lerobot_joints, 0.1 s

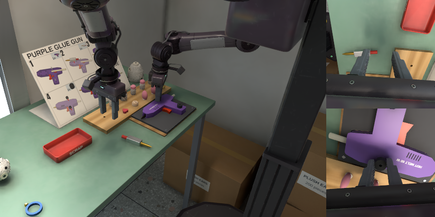R joints 16 7 -27 71 -56 -74 57, 442 -73 53, 0 0 -100, -40 92 0, 22. L joints 85 46 -124 98 -54 -8 50, 427 244 144, 0 0 -100, 100 0 0, 42. Torso joints 927. Base. Camera -154 832 705, 44 -71 -55, -82 -56 6
{"right_j1.pos": 15.5, "right_j2.pos": 6.8, "right_j3.pos": -27.5, "right_j4.pos": 70.5, "right_j5.pos": -56.2, "right_j6.pos": -74.4, "right_j7.pos": 57.2, "right_grip.pos": 20, "left_j1.pos": 85.3, "left_j2.pos": 46.2, "left_j3.pos": -123.5, "left_j4.pos": 98.3, "left_j5.pos": -53.6, "left_j6.pos": -8.2, "left_j7.pos": 50.4, "left_grip.pos": 39, "t1.pos": 926.8, "forward.pos": 0.0, "left.pos": 0.0, "turn_left.pos": 0.0}

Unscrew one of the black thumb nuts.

{"right_j1.pos": 20.8, "right_j2.pos": 10.0, "right_j3.pos": -34.8, "right_j4.pos": 68.1, "right_j5.pos": -64.2, "right_j6.pos": -68.1, "right_j7.pos": 41.0, "right_grip.pos": 11, "left_j1.pos": 85.3, "left_j2.pos": 46.3, "left_j3.pos": -123.5, "left_j4.pos": 98.4, "left_j5.pos": -53.6, "left_j6.pos": -8.2, "left_j7.pos": 50.4, "left_grip.pos": 39, "t1.pos": 926.8, "forward.pos": 0.1, "left.pos": -0.1, "turn_left.pos": 0.0}
